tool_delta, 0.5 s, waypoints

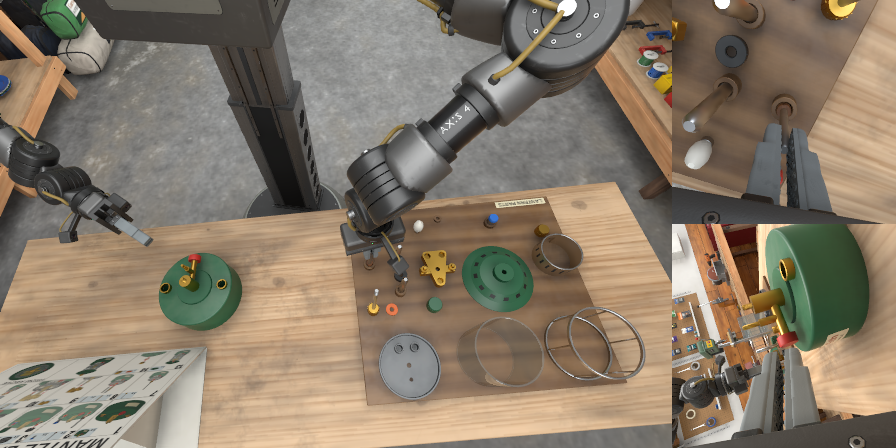R -454 613 283, 81 31 -50, -26 95 16, 4. L 32 642 252, 0 100 0, -97 0 -24, 7. Base. Camera 735, -6 89 45, 100 6 0

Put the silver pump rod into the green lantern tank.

R500500500500500500503 L489676448500500500494 B500500500
